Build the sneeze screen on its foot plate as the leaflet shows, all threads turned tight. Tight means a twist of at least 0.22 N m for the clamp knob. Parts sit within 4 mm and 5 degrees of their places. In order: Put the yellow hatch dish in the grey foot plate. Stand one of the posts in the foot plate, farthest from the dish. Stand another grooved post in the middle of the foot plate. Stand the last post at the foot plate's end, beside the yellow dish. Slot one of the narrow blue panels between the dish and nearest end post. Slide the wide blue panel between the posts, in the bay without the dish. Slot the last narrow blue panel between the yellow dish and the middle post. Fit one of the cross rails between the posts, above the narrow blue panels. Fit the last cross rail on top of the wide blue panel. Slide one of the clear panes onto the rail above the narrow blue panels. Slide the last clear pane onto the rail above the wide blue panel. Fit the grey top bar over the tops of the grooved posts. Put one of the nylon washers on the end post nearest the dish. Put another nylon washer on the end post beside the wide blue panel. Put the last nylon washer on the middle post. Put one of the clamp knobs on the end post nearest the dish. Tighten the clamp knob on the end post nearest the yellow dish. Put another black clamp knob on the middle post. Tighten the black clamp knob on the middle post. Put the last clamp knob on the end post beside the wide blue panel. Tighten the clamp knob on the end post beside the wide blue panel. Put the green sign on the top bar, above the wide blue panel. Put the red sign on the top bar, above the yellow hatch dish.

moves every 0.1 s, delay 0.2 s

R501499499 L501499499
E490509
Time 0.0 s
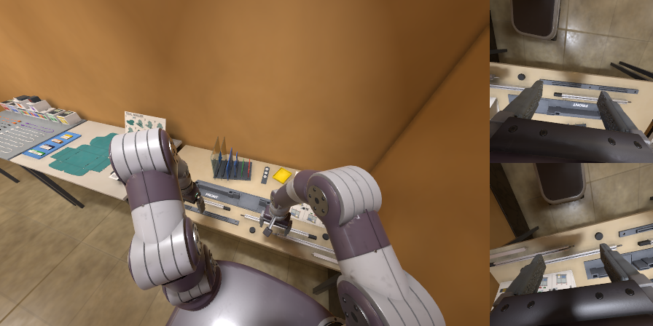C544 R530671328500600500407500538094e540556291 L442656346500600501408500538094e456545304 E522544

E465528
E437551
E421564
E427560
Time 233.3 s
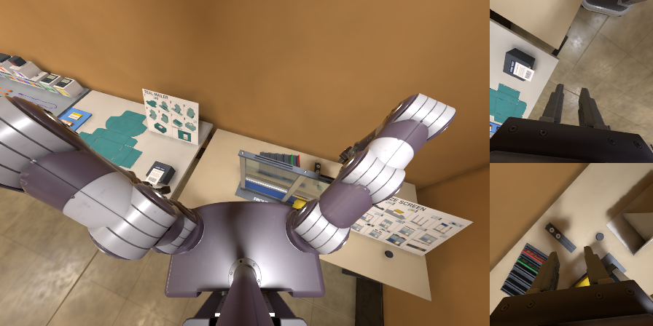C562 R627683348523595520559503419044e593566314 L402661294477597504500504400028e431539280 E500562

B516473501
B509485501
hold
hold
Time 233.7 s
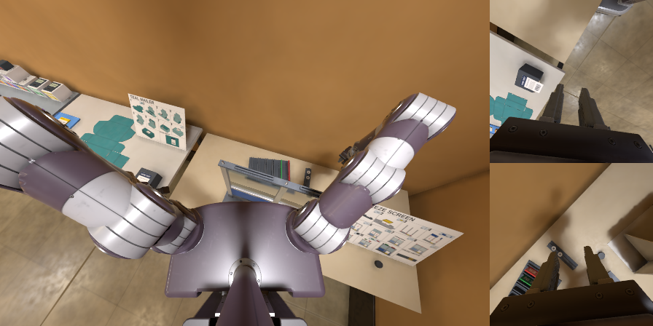C562 R626683348523595520559502419044e590565313 L400661294477597504500504400028e429539279 E500562

hold
hold
hold
hold
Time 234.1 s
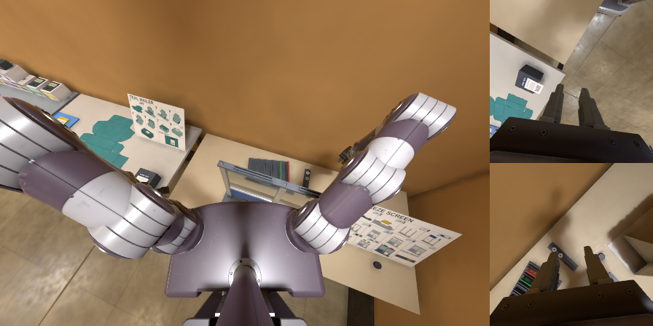C562 R627682348523595520559502419044e593565315 L401661294478597504500505400028e431539280 E500562

hold
hold
hold
R495505501501496500500
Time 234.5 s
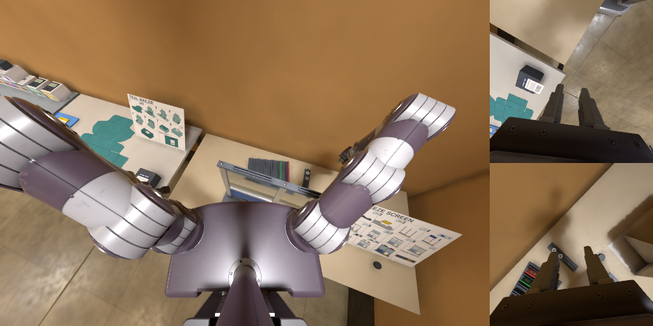C562 R627683348523595520559502419044e592565314 L401661294477597504500504400028e430539280 E500562

R493513503501492501500
R490519505502489502500
R486525506502486502500
R484528506503485500500
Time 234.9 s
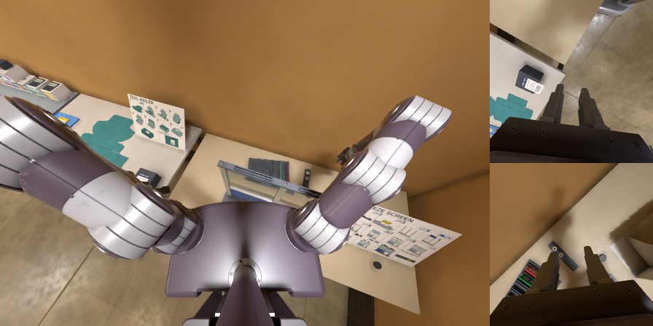C562 R626685349522595521562503422044e593568315 L402661294478597504500504400028e431539280 E500562

R482529505504484499500
R480529502504484499500
R480528501504486498500
R483523501504489497500
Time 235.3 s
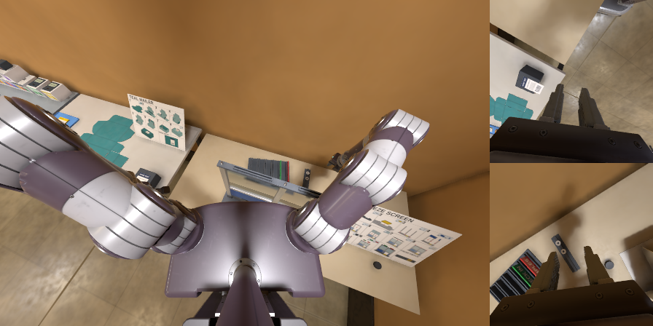C562 R619698352515594529579507439044e592579315 L401661294477597504500504400028e431539280 E500562

R487518500503491498500
R493509500502495499500
R497502499
hold
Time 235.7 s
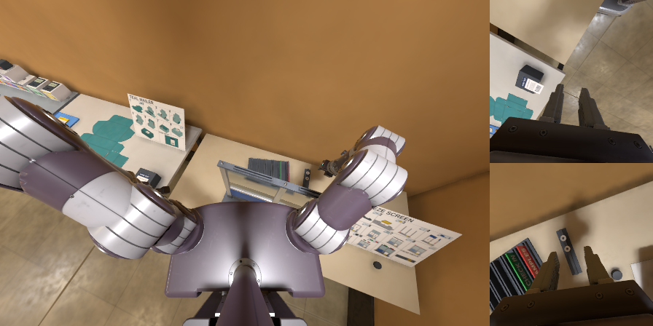C562 R612709353512592536589506455044e589591313 L402661294477597504500504400028e431539280 E500562

hold
R500500500
R500504500e501505501 L500505499e500505500
R500512499e500513500 L500513499e500513500
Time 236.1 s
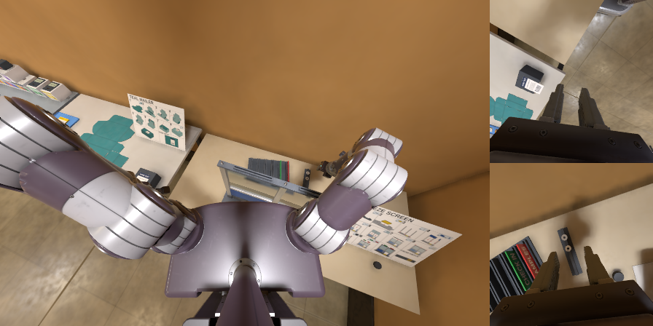C562 R611710353512592537589507456044e588591313 L402661294477597504500504400028e431539280 E500562

R499520499e500520500 L499520499e500521500
R500523499e500524500 L500524499e500524500
R499524499e500525500 L500525499e500525500
R500521499e500522500 L499521500e501522500
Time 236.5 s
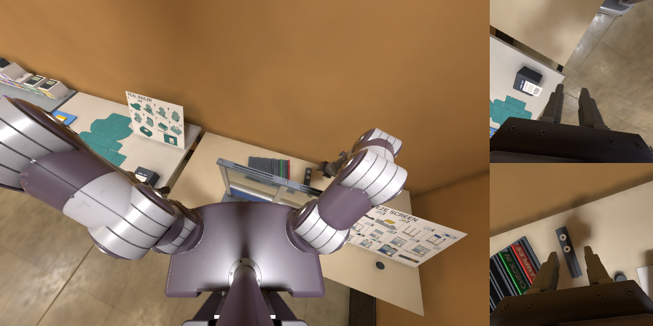C562 R611710353512592537589507456044e588591313 L401662294477597504500504400028e431538280 E500562

R500514500e499516499 L499514500e501516499
R500505500e499507499 L500506499e501507499
Re500501501 Le501501499
hold
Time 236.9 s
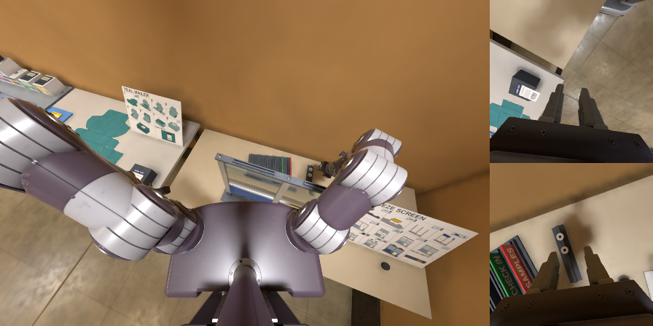C562 R611710353512592537589507456044e588592313 L402661294477597504500504400028e431539280 E500562

hold
hold
R488500505498499501500
R474500512496497502500
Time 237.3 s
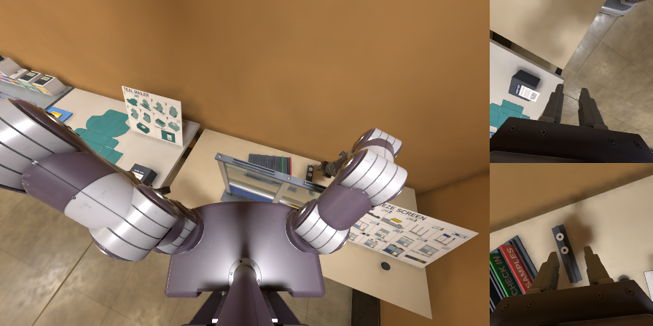C562 R611710353512592537589507456044e588592313 L402661294477597504500504400028e431539280 E500562

R463500517495496502500
R455501521495496502500
R451501521495497502500
R451502520495497501500
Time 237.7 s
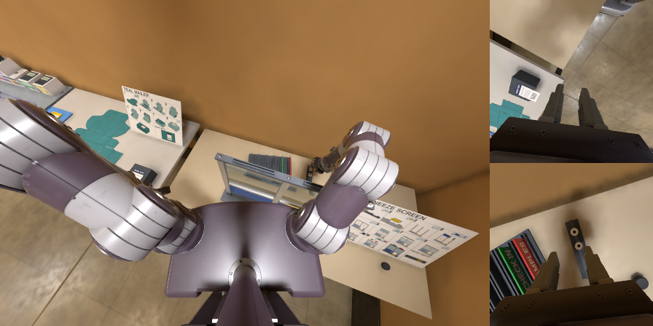C562 R601710358508594533591506459044e583591319 L402661294477597504500504400028e431539280 E500562

R450502518495496500500
R449502516496496500500
R449502515497497499500
R448503514498497499500
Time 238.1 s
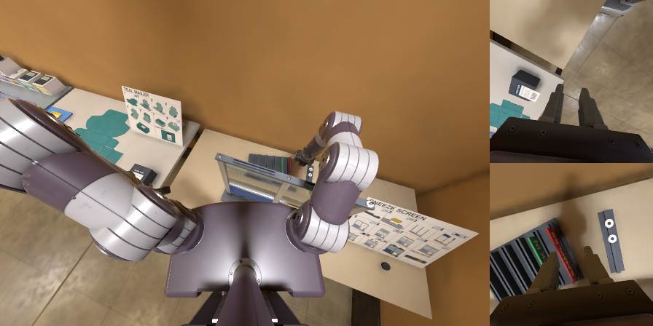C562 R577712368506597525593504464044e568591329 L402662294477597504500504400028e431539279 E500562

R449502512499498499500
R448502511499498499500
R447503509500498499500
R448503508
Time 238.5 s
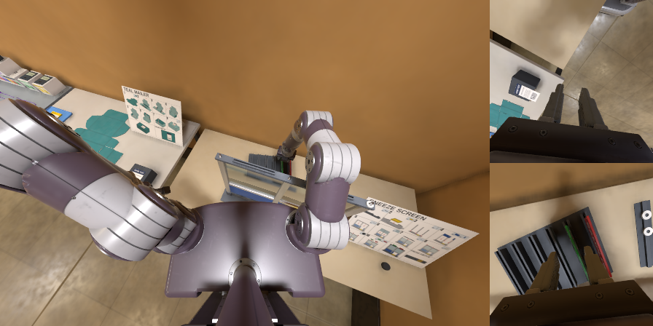C562 R554713374507597522594500467044e551593333 L402662294477597504500504400028e431539279 E500562

R447503506502499500500
R447503506503499500500
R449503505503499500500
R451502504502499500500
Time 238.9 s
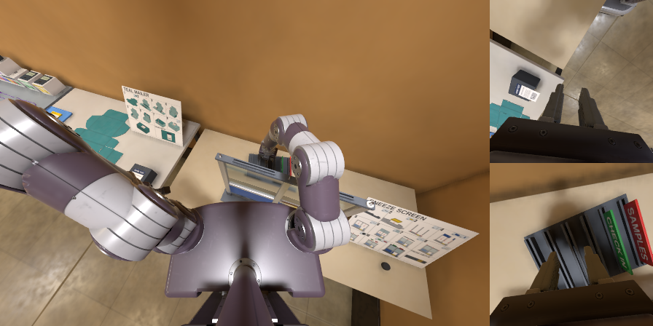C562 R530715378509597523595499468044e534597333 L402662294477597504500504400028e432539279 E500562

R458501503502499500500
R468501502502499500500
R484500501
R496499500
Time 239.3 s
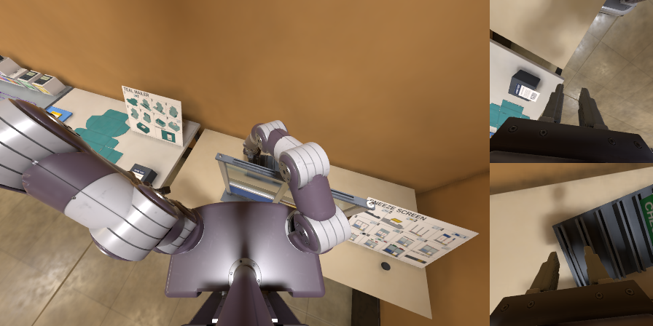C562 R510716380509596526595499469044e521602330 L402662294478597504500504400028e432539279 E500562

hold
hold
hold
hold
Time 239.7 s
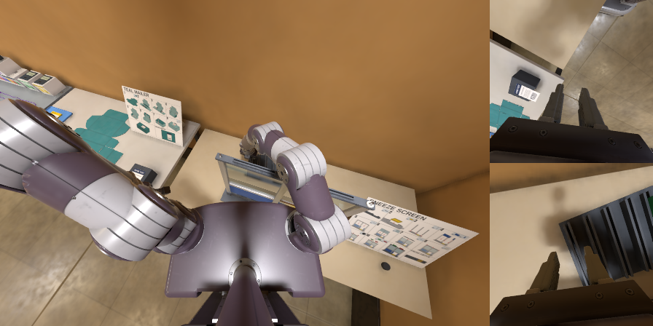C562 R507716381509596527595499470044e518603330 L402662294478597504500504400028e432539279 E500562

hold
R502499499
hold
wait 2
B500498500
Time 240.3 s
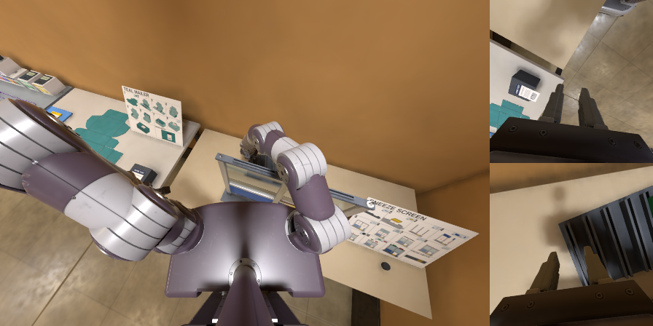C562 R508716381509596527595499470044e518603330 L402662294478597504500504400028e432539279 E500562

B498492500
B496483500
B493474500
B491466499
B490458499
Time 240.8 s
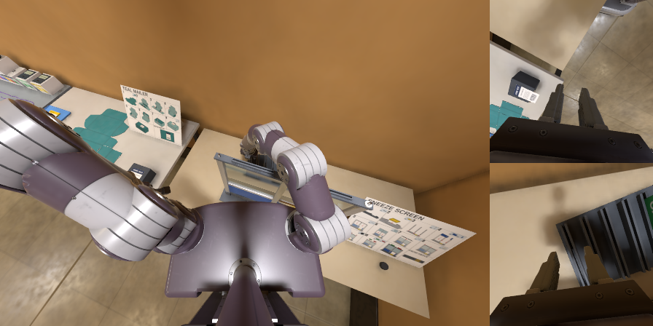C562 R509716380509596527595499470044e520603329 L403662294478597504500504400028e434539279 E500562

B488451499
B486446500
B485440499
B485436499
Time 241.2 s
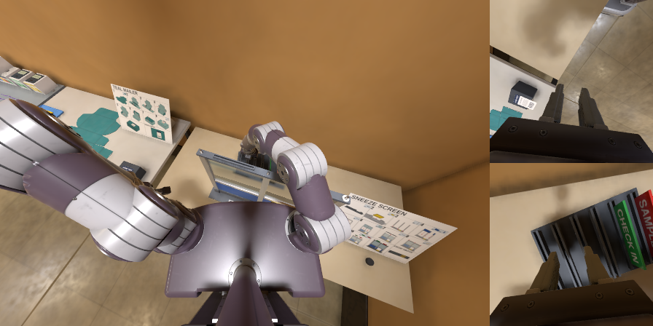C562 R509716380509596527595499470044e519603330 L402662294478597504500504400028e433539279 E500562

B484434499
B483434499
B483434499
B484435499
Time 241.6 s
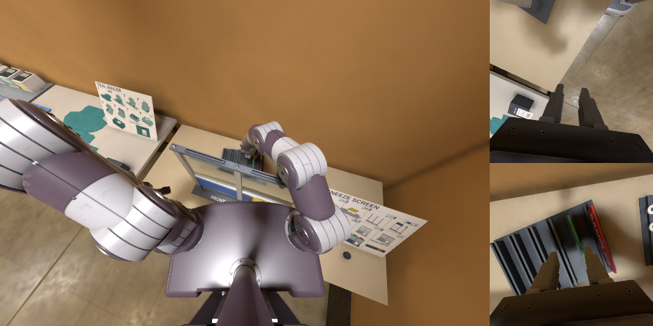C562 R508716380509596527595499470044e518603330 L402662294478597504500504400028e432539279 E500562

B485437500
B485441500
B486446499
B488452499
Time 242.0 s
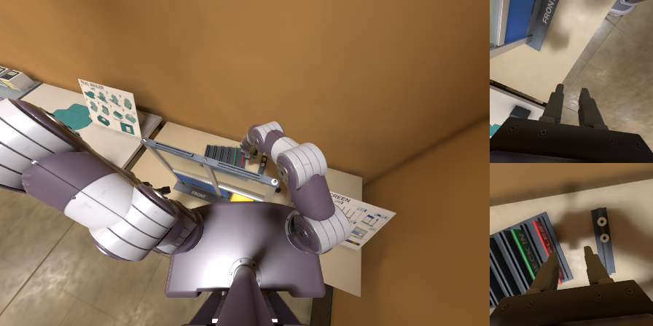C562 R508716381509596527595499470044e521603329 L402662294478597504500504400028e435539279 E500562

B490459499
B492465500
B494474500
B496483500
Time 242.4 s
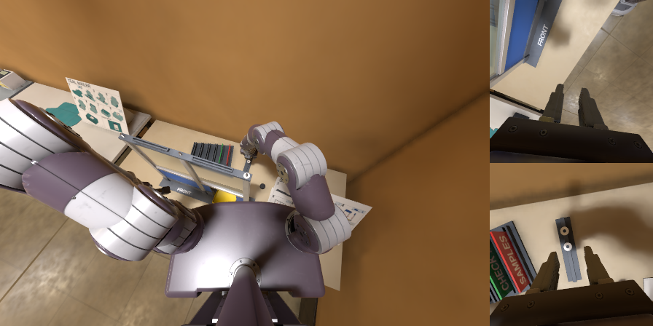C562 R507716381509596527595500470044e517603330 L401661294477597504500504400028e430539280 E500562

B498492500
hold
hold
hold
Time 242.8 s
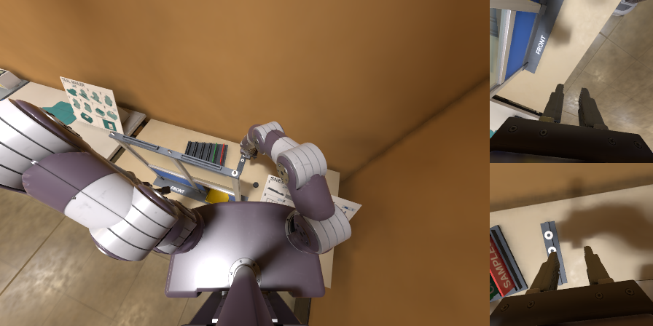C562 R507716381509596527595500470044e517603330 L401661294477597504500504400028e430539280 E500562

hold
hold
hold
hold
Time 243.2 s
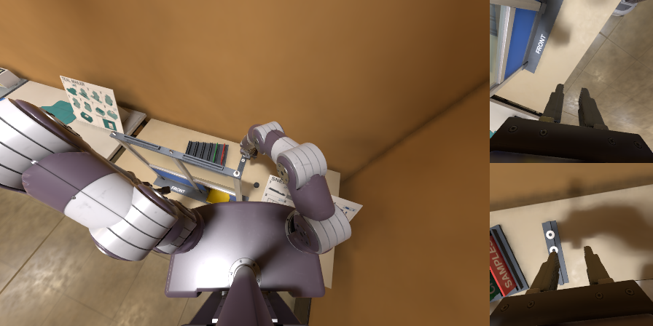C562 R508716380509596527595499470044e519603330 L402662294478597504500504400028e432539279 E500562

hold
R489504500501500500500
R477509502502499500500
R473510502502499500500
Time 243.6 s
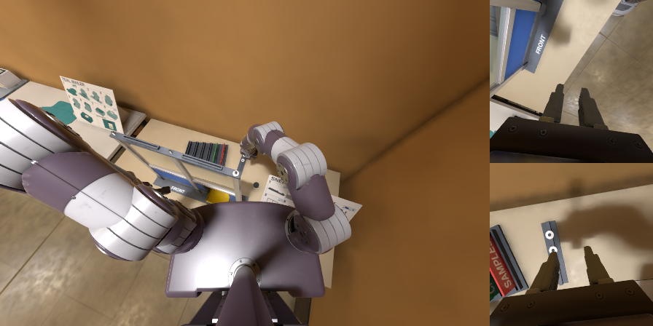C562 R508716381509596527595499470044e518603330 L402662294478597504500504400028e432539280 E500562

R475509502502499500500
R484506501
hold
hold
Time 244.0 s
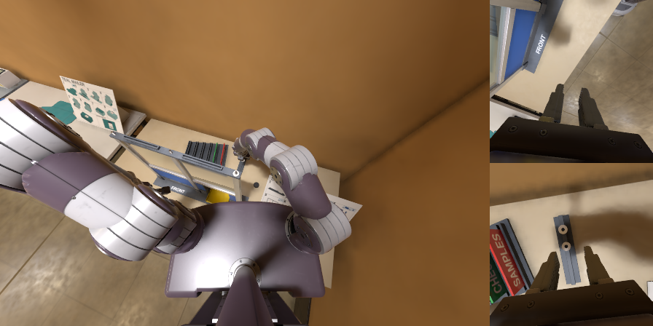C562 R497721382509595529596500471044e512610328 L402662294478597504500504400028e432539279 E500562

hold
R502506501
R502514504
R502522506
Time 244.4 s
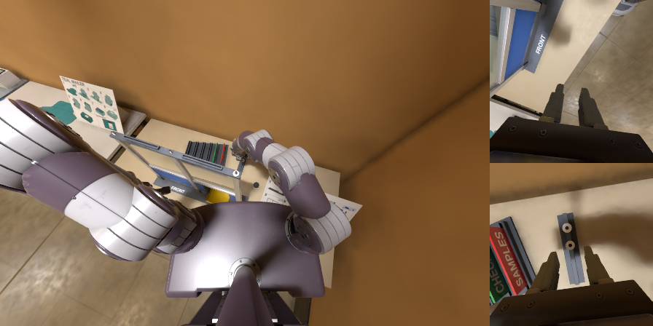C562 R496721382509595529596500471044e511611328 L402662294478597504500504400028e432539279 E500562

R503525507
R503524506
R503521505
R503515504
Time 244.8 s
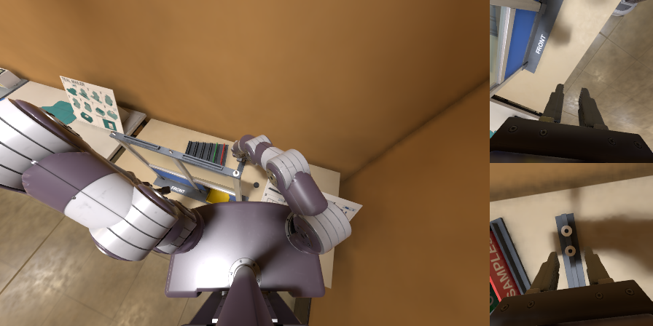C562 R497730384509595529596500471044e512621329 L402662294478597504500504400028e432539279 E500562

R502508503
R501503501
hold
hold
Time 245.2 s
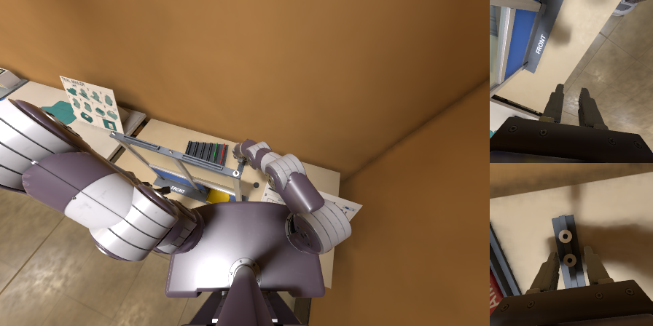C562 R497737387509595529596500471044e513630329 L402662294478597504500504400028e432539279 E500562

R500499499500500501460
R500499500500500501460
R501499500500500500460
hold
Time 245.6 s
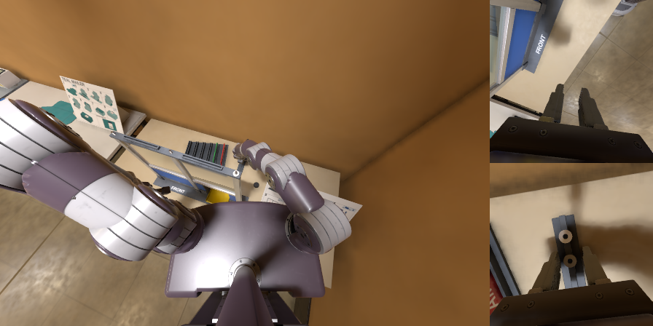C562 R497738387508595529596500471024e513630329 L402662294478597504500504400028e432539279 E500562

hold
hold
R501490499
R501480499501499500500
R501472496502497500500
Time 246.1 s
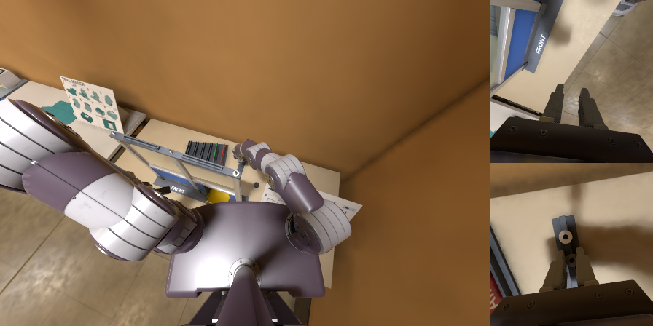C562 R497737387509595529596500471020e513630329 L402662294478597504500504400028e432539279 E500562

R500467493503494499500
R499465489504490499500
R499466485505486499500
R498465483505483500500
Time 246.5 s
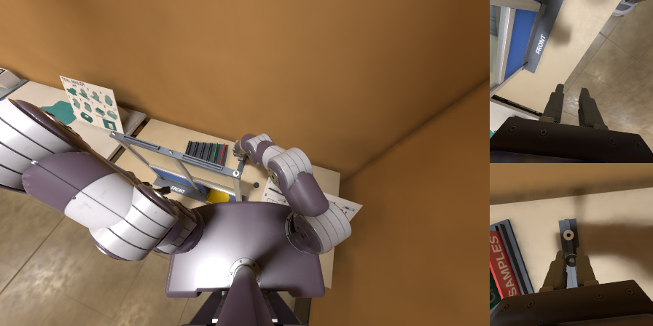C562 R497727386507594533597501476020e513617329 L402662294478597504500504400028e432539279 E500562

R498464484505482500500
R498464484504482500500
R498462484503481500500
R498461484501481500500
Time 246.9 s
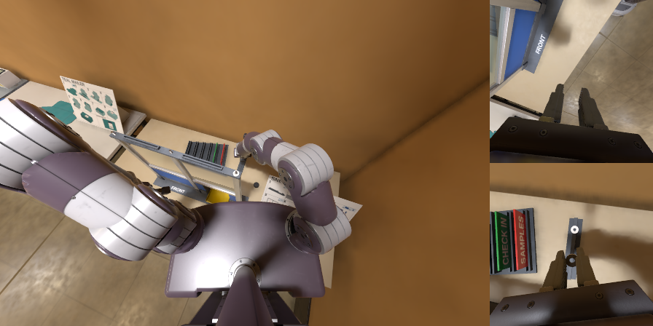C562 R496709379497591542600501503020e516602321 L402662294478597504500504400028e432539280 E500562

R498460484501481500500
R497459484500481500500
R497458485500481500500
R496457485500480500500
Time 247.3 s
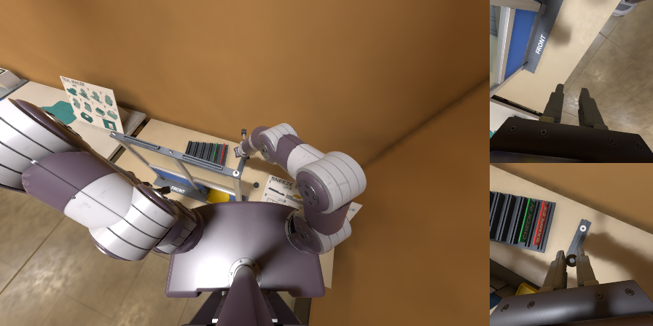C562 R494692372485589543595501531020e521586313 L402662294478597504500504400028e432539280 E500562

R496457485499481500500
R497456485499481500500
R498456484499481500500
R499456482499481500500
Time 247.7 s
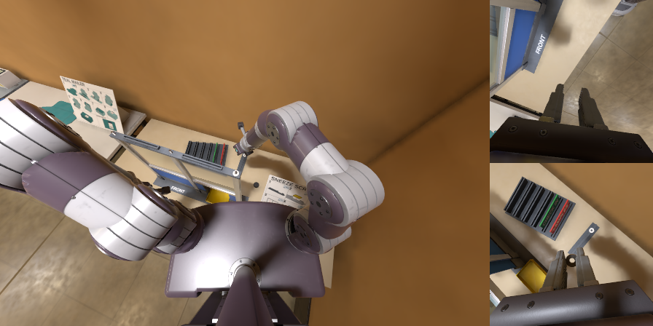C562 R492673366474589537582500557020e524566310 L402662294478597504500504400028e431539280 E500562

R500455481499480500500
R500454481499480500500
R500454482499482499500
R498454483498483498500
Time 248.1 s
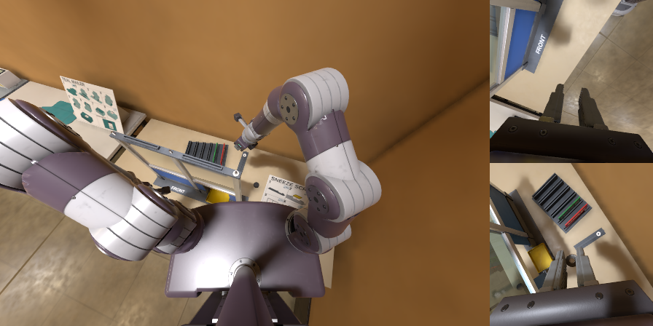C562 R492656359466589529565500576020e527547307 L402662294478597504500504400028e432539280 E500562

R497457485497485496500
R498462489497488494500
R499471493497492494500
R500483497499496496500
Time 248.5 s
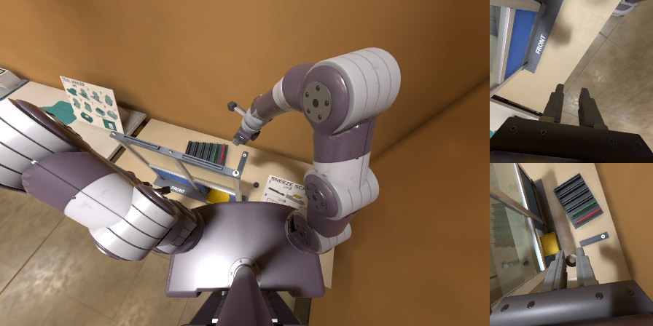C562 R490634352463591517542500591020e532534297 L402662294478597504500504400028e431539280 E500562

hold
hold
hold
hold
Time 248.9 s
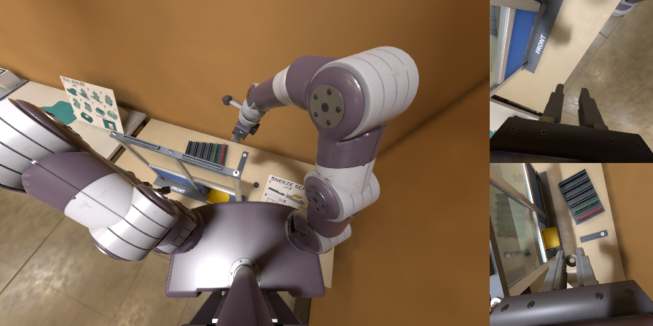C562 R490629350467593514538500593020e533532293 L402662294478597504500504400028e432539280 E500562

R501499499
R501494499e500495500 L501494499e500495500
R501486499e500487500 L501485499e500486500
R501479499e500481500 L501478499e500479500
R501475499e501478499 L501475499e500476500
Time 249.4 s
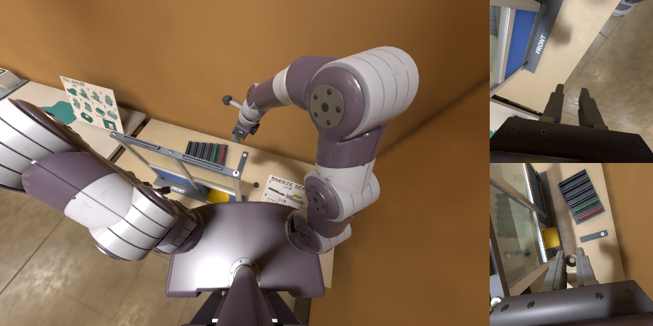C562 R490628350467593514538500593020e533532293 L402661294478597504500504400028e432539280 E500562

R501476499e500478500 L501476500e500477500
R501481499e499479502 L501480500e500481500
R501489500e499486503 L501489499e499489500
R501496500
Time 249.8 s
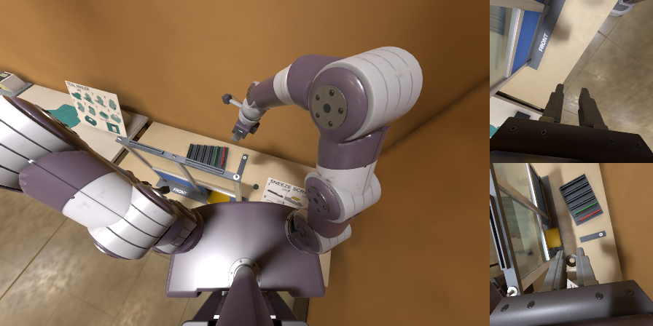C562 R490627350467593514538500593020e533532293 L402660294478597504500504400028e432538280 E500562

hold
hold
hold
hold
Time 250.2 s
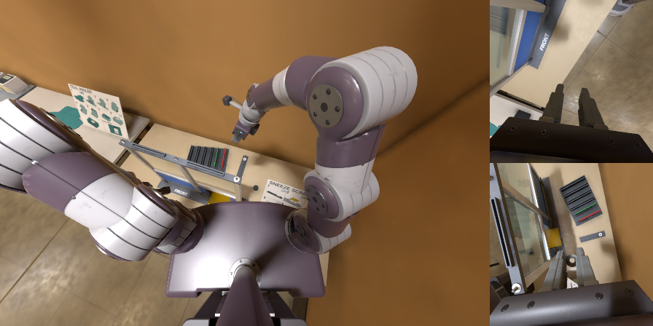C562 R490629350467593514538500593020e533532293 L402662294478597504500504400028e432539280 E500562

B500504500
B501512500
B501520500
B501528500
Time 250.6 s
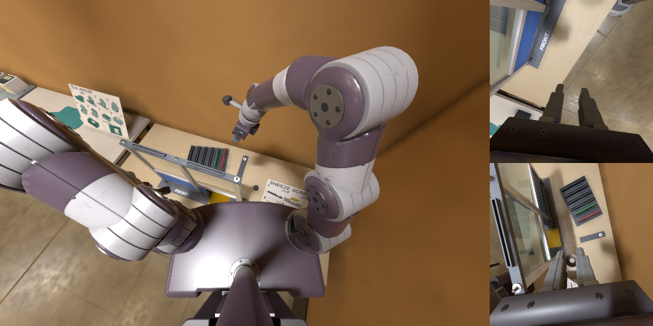C562 R490629350467593514538500593020e532532293 L401661294477597504500504400028e431539280 E500562

L495501500 B501535501
B502543501
B502548501
B503553501
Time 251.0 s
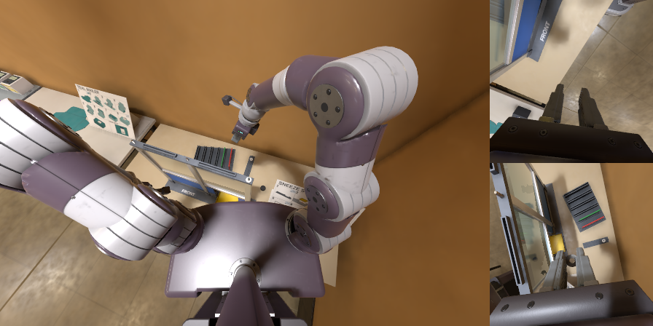C562 R490629350467593514537500593020e534532293 L401662294477597504500504400028e433539280 E500562

B503557501
B503561501
B503563501
B503565501
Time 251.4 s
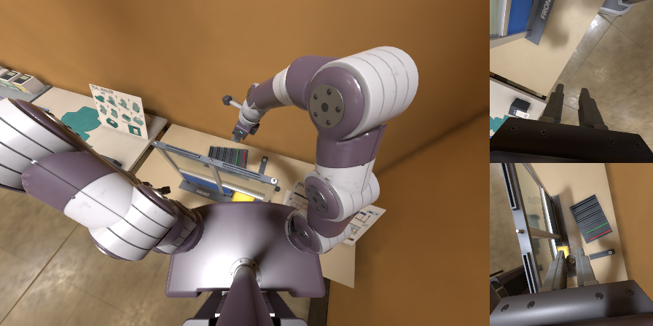C562 R490629350467593514538500593020e536532293 L402662294477597504500504400028e434539280 E500562

B503565500
B503565501
B503562501
B502559501
